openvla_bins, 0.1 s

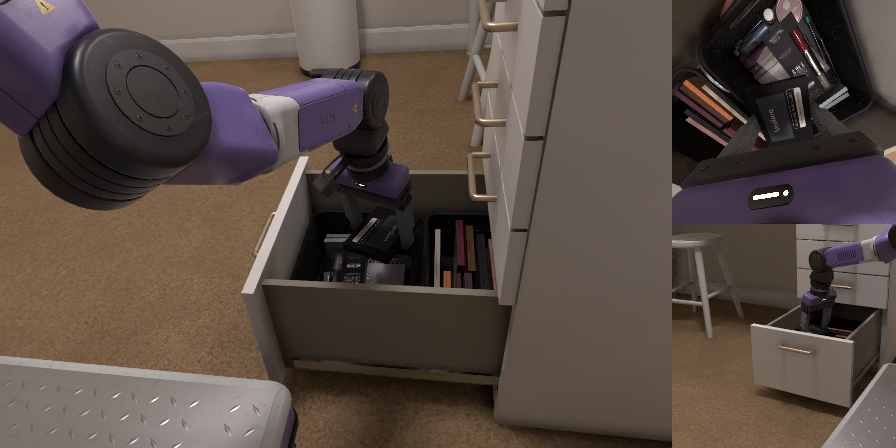R 76 12 813, 21 66 72, -83 -27 49, 84. Camera 731, -11 -78 -62

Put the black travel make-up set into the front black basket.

119 130 128 127 118 120 182
